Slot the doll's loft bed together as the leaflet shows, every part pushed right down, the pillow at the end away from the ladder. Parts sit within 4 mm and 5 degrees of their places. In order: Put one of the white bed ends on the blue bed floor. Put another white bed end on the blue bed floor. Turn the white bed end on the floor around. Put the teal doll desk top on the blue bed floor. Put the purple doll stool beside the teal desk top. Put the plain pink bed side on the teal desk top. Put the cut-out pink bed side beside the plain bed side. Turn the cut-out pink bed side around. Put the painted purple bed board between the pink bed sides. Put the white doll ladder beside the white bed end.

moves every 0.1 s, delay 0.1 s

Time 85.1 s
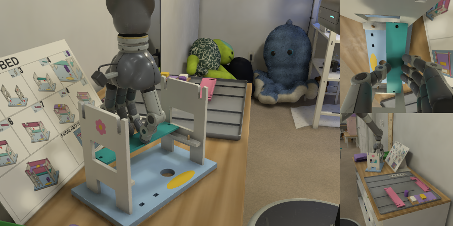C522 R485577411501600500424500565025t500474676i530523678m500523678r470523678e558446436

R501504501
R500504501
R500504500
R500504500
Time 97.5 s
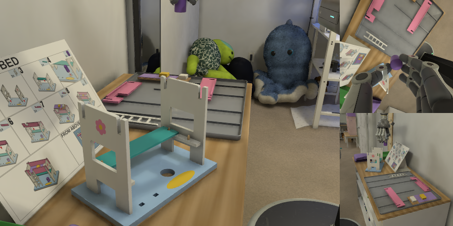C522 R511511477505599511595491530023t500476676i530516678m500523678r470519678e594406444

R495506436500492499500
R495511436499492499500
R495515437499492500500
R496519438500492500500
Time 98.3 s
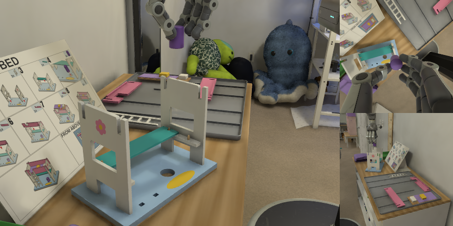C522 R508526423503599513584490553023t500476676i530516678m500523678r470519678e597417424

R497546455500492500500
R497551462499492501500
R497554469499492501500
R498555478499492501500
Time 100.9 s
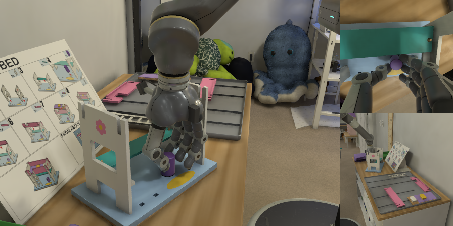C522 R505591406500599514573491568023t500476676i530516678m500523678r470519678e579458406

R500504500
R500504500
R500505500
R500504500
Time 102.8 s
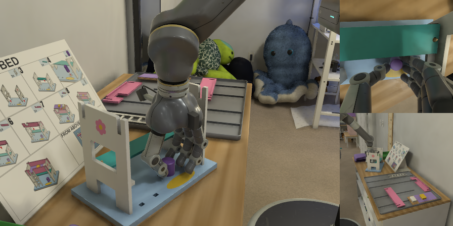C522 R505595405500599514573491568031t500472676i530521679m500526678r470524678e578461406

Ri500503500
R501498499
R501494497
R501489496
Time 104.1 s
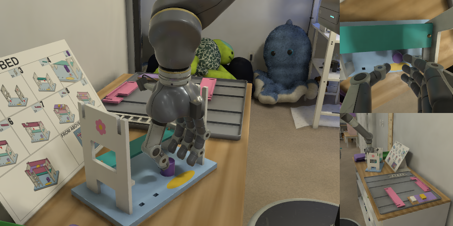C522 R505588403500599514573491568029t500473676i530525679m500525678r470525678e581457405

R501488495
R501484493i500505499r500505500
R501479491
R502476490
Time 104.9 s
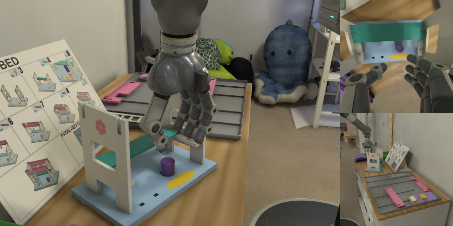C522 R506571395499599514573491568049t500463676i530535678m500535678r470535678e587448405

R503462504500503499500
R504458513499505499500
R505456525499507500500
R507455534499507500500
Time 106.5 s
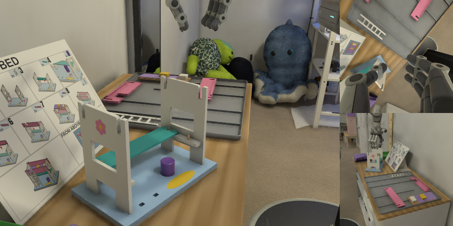C522 R521526470505600506595494532049t500463676i530535678m500535678r470535678e599406440

R512504560500508499500
R512507559499508499500
R512509559499508499500
R512511559500508500500
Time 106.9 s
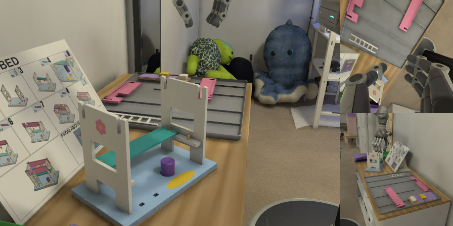C522 R526528496507600504598493520049t500463676i530535678m500535678r470535678e592405449

R512515558500508500500
R512518557500508499500
R511521556500508499500
R511525554500508500500
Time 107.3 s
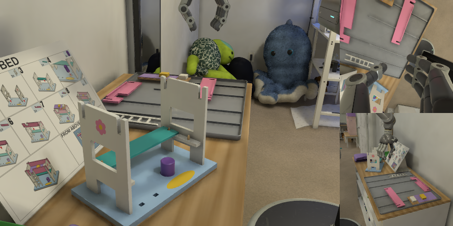C522 R530536522509600502599491508049t500463676i530535678m500535678r470535678e580409459

R511529552500508500500
R510533549500508500500
R509538545500508500500
R508543540501508500500
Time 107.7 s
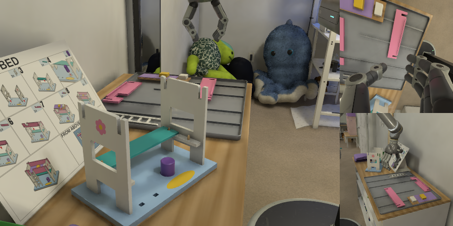C522 R535549544510600500599490495049t500463676i530535678m500535678r470535678e565419473

R506547533501508500500
R505549527500507500500
R504545519500506500500
R503540511501505500500
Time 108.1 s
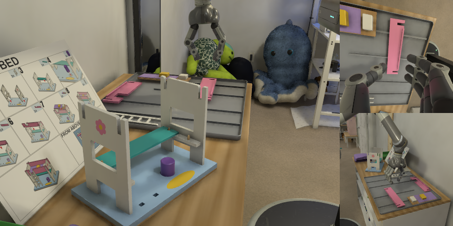C522 R537570558511599497598488484049t500463676i530535678m500535678r470535678e553434488

R501532504501503500500
R500523501
R501516500501501501500
R501511500
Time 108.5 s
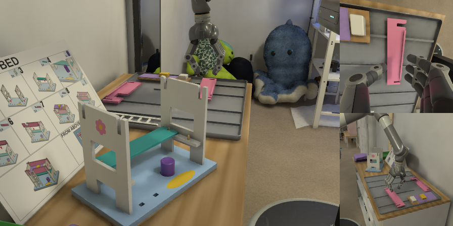C522 R538583561512599497597488480049t500463676i530535678m500535678r470535678e547445494

R500507500
R500505499
hold
hold
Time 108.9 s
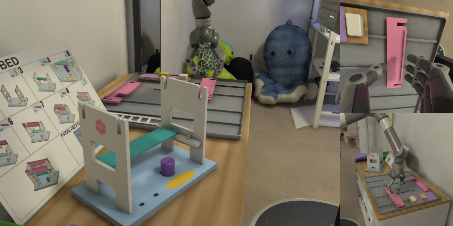C522 R538586561511599498597489479049t500463676i530535678m500535678r470535678e547447495

hold
R500502500
R500505500
R501509500
R501512500
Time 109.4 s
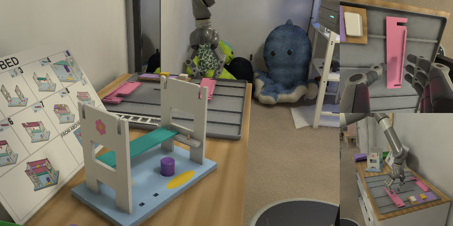C522 R539587561511599498597489479049t500463676i530535678m500535678r470535678e546448495

R501514500
R501514500500499500500
R501512499
R501508499
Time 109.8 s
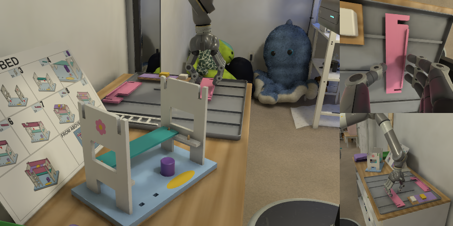C522 R539593561511599498597488480049t500463676i530535678m500535678r470535678e545452496

R501505500
R501503500
hold
hold
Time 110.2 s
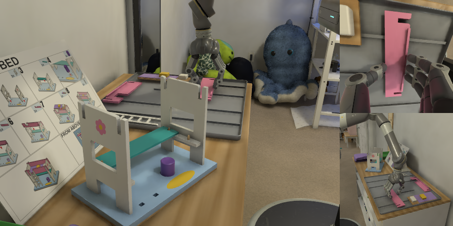C522 R539596560511599498597488480049t500463676i530535678m500535678r470535678e544454497

R500500500t500505500i500496500m500496500r500496500
Rt500513500i500489500m500488500r500488500
Ri500489500m500488500r500488500
Rt500502499i500498500m500498500r500498500
Rt500510497i500496499m500496499r500496499
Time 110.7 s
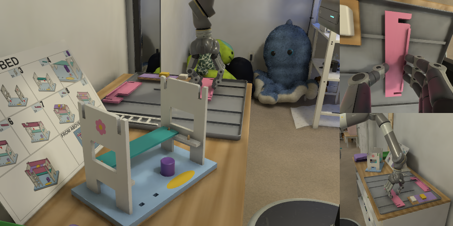C522 R539596560511599498597489480035t500470677i530529678m500528678r470528679e545453497

Rt500519493i500492497m500491497r500491497
Rt500525490i500487496m500487496r500487496
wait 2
R500500500
R500498500
R500494500
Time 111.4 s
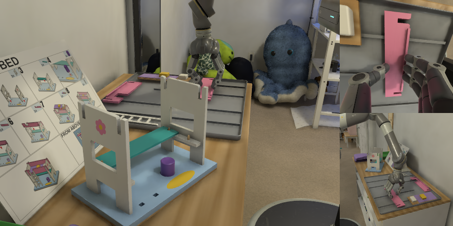C522 R539596560511599498597488480035t500470676i530529678m500528678r470528678e545453497

R500490500
R500487500
R500484499501497500500
R499478498502491499500
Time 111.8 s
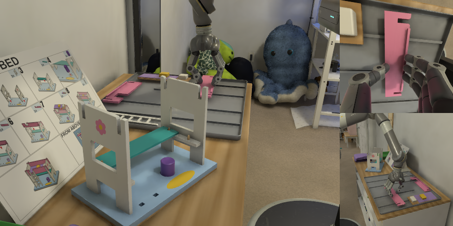C522 R539592560511599498597489480035t500470676i530529678m500528678r470528678e545451496

R498471496504484497500
R497463492507475495500
R496457487509468494500
R495453483510463491500
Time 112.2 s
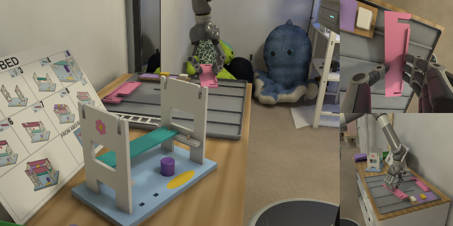C522 R539580559514599508599486504035t500470676i530529678m500528678r470528678e549441487

R493453479510461489500
R490455475509462487500
R489457471509462485500
R489460467509463483500
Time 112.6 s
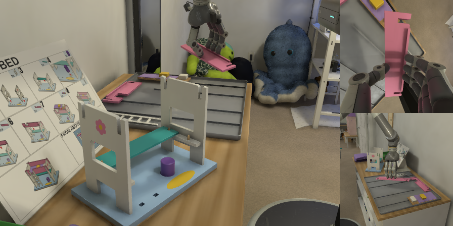C522 R536559550516594531579469553035t500470676i530529678m500528678r470528678e558428464

R487463464509463482500
R486466462509464481500
R486469460509465479500
R485472457508466478500
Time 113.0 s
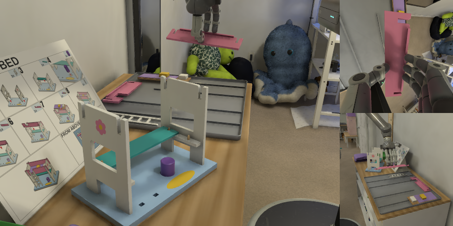C522 R531542535515584552529446579035t500470676i530529678m500528678r470528678e572424441

R484475455508467477500
R483477455508468476500
R483480454508468475500
R483482453508469475500
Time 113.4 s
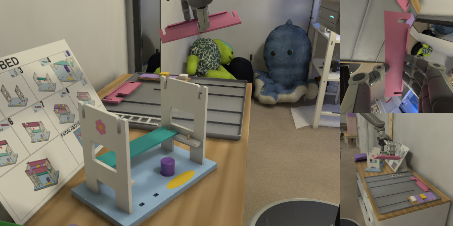C522 R525530516510572568469437571035t500470676i530529678m500528678r470528678e585423426

R483485452509470475500
R483487451510471474500
R483489451510471473500
R482491451510472473500
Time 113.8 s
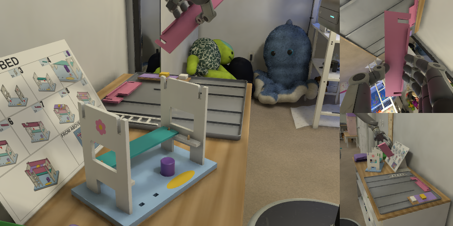C522 R517523496500560580421451537035t500470676i530529678m500528678r470528678e595424418

R483492451511473473500
R483495451512473473500
R483497450513473473500
R483498451514474473500
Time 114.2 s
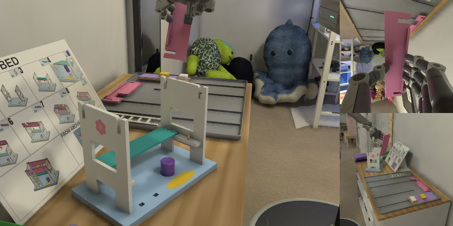C522 R510519474486548587401487492035t500470676i530529678m500528678r470528678e599428412

R483500451515475473500
R483503451517475473500
R484505452518475473500
R484507452519475474500
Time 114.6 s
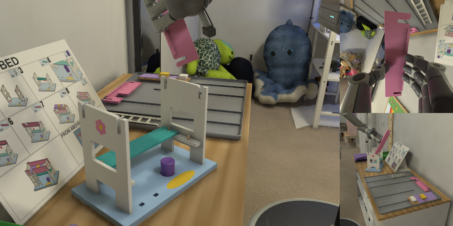C522 R502519452469536588416533457035t500470676i530529678m500528678r470528678e602435405

R484509453520476474500
R484512453522476475500
R484516455524476476500
R486522458526477477500
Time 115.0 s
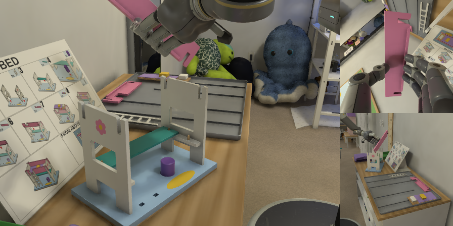C522 R495523430449525583456575450035t500470676i530529678m500528678r470528678e603444399

R487526462526478478500
R489528470523481481500
R493528478520485485500
R496524487514489490500
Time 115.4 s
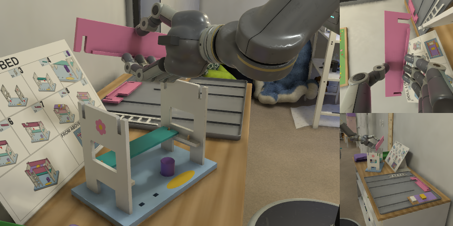C522 R490534413431515571497597477035t500470676i530529678m500528678r470528678e605457393

R498519494508493495500
R499513499503497498500
R500510501
R500506501
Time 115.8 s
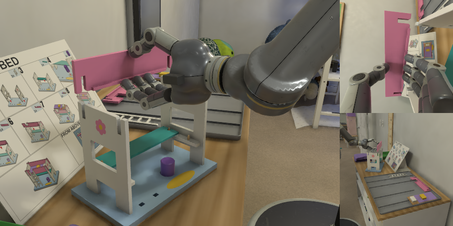C522 R488542409425511565508599493035t500470676i530529678m500528678r470528678e605465391

R500503501
R500501500
hold
hold
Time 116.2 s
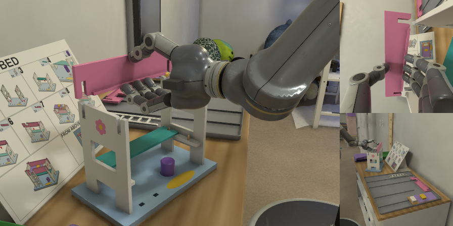C522 R488544409425511565508599492035t500470676i530529678m500528678r470528678e605466390

hold
R500500501
R500502501501499499500
R500504501
R500504501
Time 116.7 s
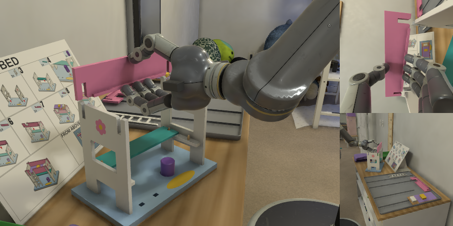C522 R488545409424512564509599493035t500470676i530529678m500528678r470528678e605466390

R500503501
R500503500
R500503500
R500503500
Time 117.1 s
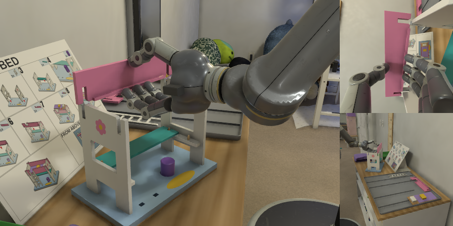C522 R488547409424512564509599493035t500470676i530529678m500528678r470528678e604467390

R500504500
R500505500
R500505501
R501505501
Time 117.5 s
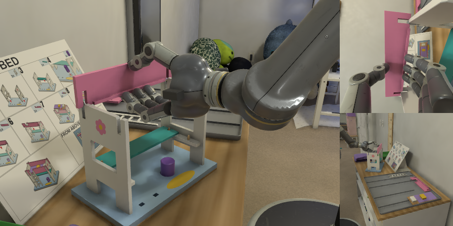C522 R488549409424512564509599493035t500470676i530529678m500528678r470528678e604469390

R501505500
R500504500
R500504500
R500505500
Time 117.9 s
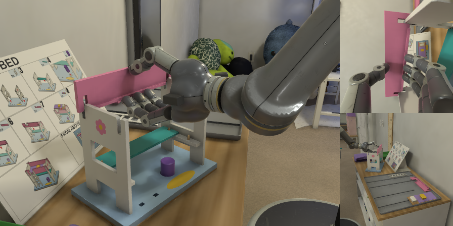C522 R488551409424512564509599493035t500470676i530529678m500528678r470528678e604471390

R500505500
R500505500
R500505500
R500505501
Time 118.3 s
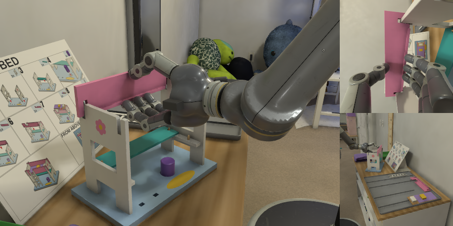C522 R488553409424512564509599493035t500470676i530529678m500528678r470528678e603473390

R500505501
R501505500
R501505500
R500505500
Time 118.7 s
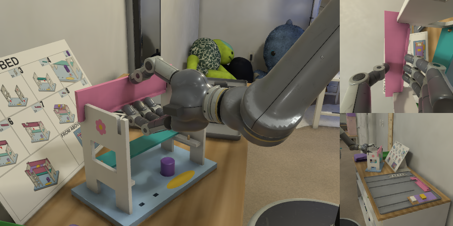C522 R488556409424512564509599493035t500470676i530529678m500528678r470528678e603474390

R500505500
R500504500
R500504501
R500505501
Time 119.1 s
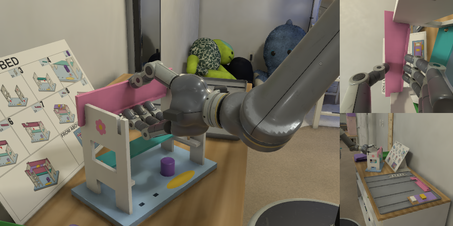C522 R488558409424512564509599493035t500470676i530529678m500528678r470528678e602476390

R500505500
R500505500
R500505501
R500505501
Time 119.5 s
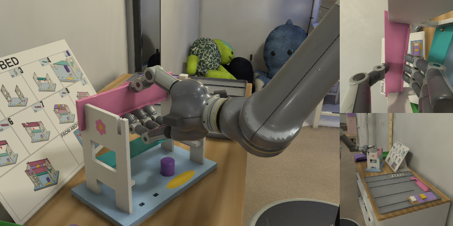C522 R488560409424512564509599493035t500470676i530529678m500528678r470528678e602478390

R500503500
R500502500
R500501500
R500502500
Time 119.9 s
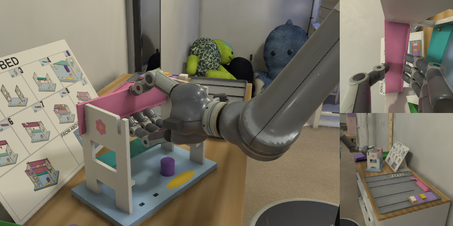C522 R488562409424512564509599493035t500470676i530529678m500528678r470528678e601480390

hold
hold
R500500501
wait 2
R500500500500500499500t500522492i500489497m500489497r500488497
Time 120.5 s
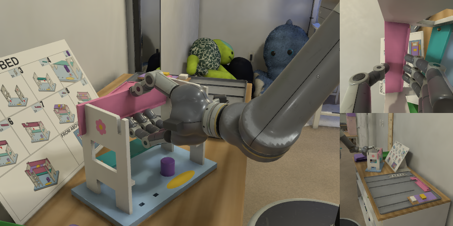C522 R488562409424512564509599493035t500470676i530529678m500528678r470528678e601480390

Rt500511496i500496498m500495498r500495498
Rt500498499i500503499m500503499r500503499
Rt500493500i500505500m500506500r500506500
Rt500492500i500506500m500507500r500507500
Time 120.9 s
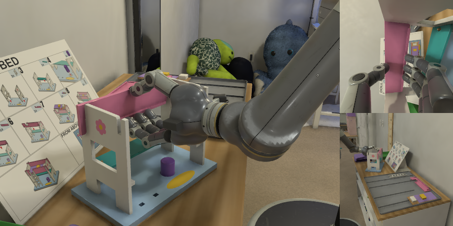C522 R488562409424512564510599493036t500470676i530529677m500529678r470529678e601480390

Rm500504500r500505500
Rt500497500i500502500r500502500
hold
R502499499
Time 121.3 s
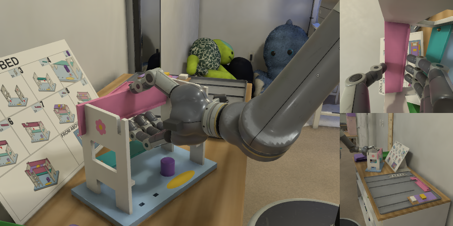C522 R488562409424512564510599493048t500463676i530535678m500534678r470535678e601480390

R506499495
R509499492
R508498493
R506499495
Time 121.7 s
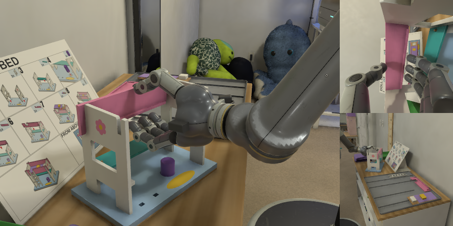C522 R491562407424512564510599493048t500463676i530534678m500534678r470535678e603479389

hold
hold
hold
R500499500i500501500m500501500
R501498499
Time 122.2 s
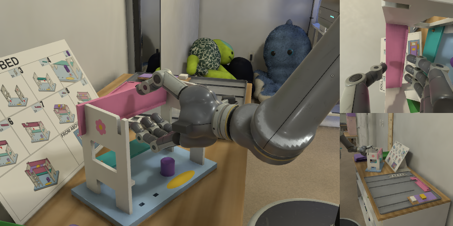C522 R492562406424512564510599493048t500463676i530535678m500534678r470535678e604479389

R503496498
R505495497
R505493496
R505491496499501501500
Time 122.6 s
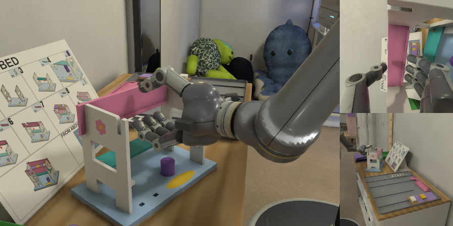C522 R494560404424512564510599493048t500463676i530535678m500535678r470535678e605478389

R504485499497503501500
R502476502494506501500
R499466510490511503500
R496459518487515504500
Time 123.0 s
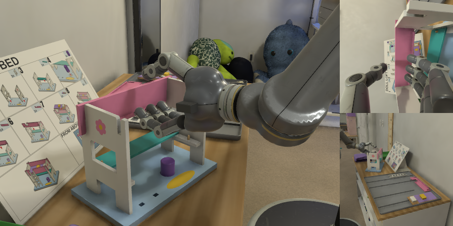C522 R495552405428516568508599485049t500463676i530535678m500535678r470535678e606471389

R492456528484517505500
R490455536483519506500
R489460545483520506500
R488466549484520507500
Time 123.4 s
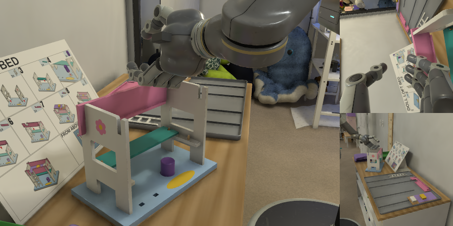C522 R492533418446529579493592462049t500463676i530535678m500535678r470535678e599454396

R487472553485519508500
R487477555485519508500
R487482558486519508500
R486486559487518508500
